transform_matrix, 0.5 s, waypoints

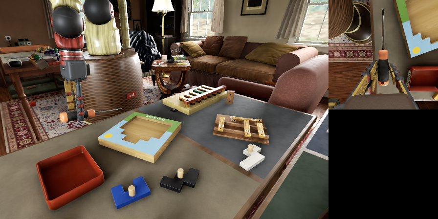R 276 -305 79, -1 -12 -99, 99 -13 1, 35. Camera 850 -544 348, -57 70 -43, 78 63 -1
matrix: 0.131 0.991 -0.010 0.276 0.984 -0.131 -0.117 -0.305 -0.118 0.005 -0.993 0.079; gripper: 0.035

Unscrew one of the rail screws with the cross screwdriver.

matrix: 0.132 0.988 -0.080 0.330 0.823 -0.154 -0.546 -0.139 -0.552 0.006 -0.834 0.147; gripper: 0.030
